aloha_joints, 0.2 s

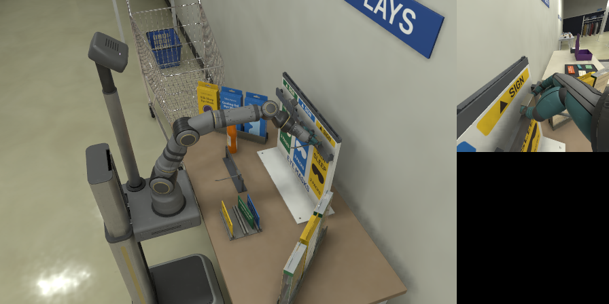R joints 20 18 17 72 125 -47 -53, 637 -161 383, 81 -1 -59, -1 -100 -1, 13, tips 15 22 104, 13 58 105, 5 38 53. Torso joints 577. Base. Camera 10 -1111 1344, 21 70 -68, 95 -30 -3
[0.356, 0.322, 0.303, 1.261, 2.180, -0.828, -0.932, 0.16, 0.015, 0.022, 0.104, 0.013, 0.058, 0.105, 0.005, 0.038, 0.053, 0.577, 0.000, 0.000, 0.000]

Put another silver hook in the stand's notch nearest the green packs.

[0.354, 0.326, 0.304, 1.255, 2.178, -0.833, -0.933, 0.18, 0.015, 0.020, 0.104, 0.013, 0.060, 0.105, 0.005, 0.038, 0.052, 0.577, 0.000, 0.000, 0.000]
